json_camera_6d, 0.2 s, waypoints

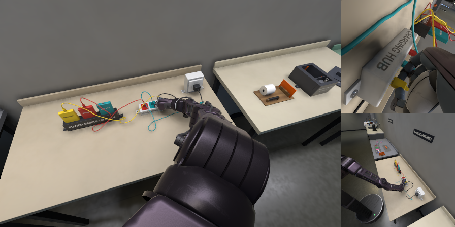R -57 -71 903, -33 -47 81, -92 35 -18, 1, tips 11 31 88, 15 52 91, 6 38 52, -8 36 47, -19 36 43. Base. Head -61 53. Camera 718, 0 -61 -80
{"arm": {"position": [-0.057, -0.071, 0.903], "rotation": [0.200, 0.809, 0.553, -0.921, 0.347, -0.176], "gripper": 0.001, "thumb": [0.011, 0.031, 0.088], "index": [0.015, 0.052, 0.091], "middle": [0.006, 0.038, 0.052], "ring": [-0.008, 0.036, 0.047], "little": [-0.019, 0.036, 0.043]}, "base": [0.000, 0.000, 0.000], "head": [-1.071, 0.921]}

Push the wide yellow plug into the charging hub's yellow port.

{"arm": {"position": [-0.051, -0.065, 0.908], "rotation": [0.216, 0.808, 0.548, -0.921, 0.356, -0.161], "gripper": 0.000, "thumb": [0.019, 0.051, 0.073], "index": [0.021, 0.027, 0.073], "middle": [0.006, 0.038, 0.052], "ring": [-0.009, 0.036, 0.047], "little": [-0.019, 0.036, 0.043]}, "base": [0.000, 0.000, 0.000], "head": [-1.068, 0.921]}
